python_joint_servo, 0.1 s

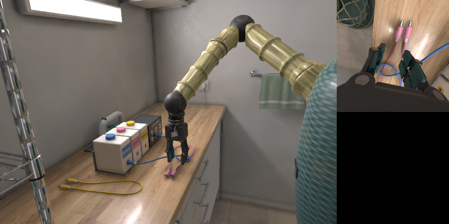R joints 131 36 39 123 -71 -54 -25, 607 -154 57, 0 0 -100, 100 3 0, 46. Torso joints 652. Base. Camera 276 606 502, 41 -87 -29, -91 -42 -5
arm.servo_j([2.293, 0.621, 0.680, 2.152, -1.246, -0.948, -0.433])
arm.gripper.move(0.046)
torso.move(0.652)
base.move(0.000, 0.000, 0.000)

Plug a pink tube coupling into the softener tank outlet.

arm.servo_j([2.291, 0.621, 0.675, 2.157, -1.253, -0.942, -0.428])
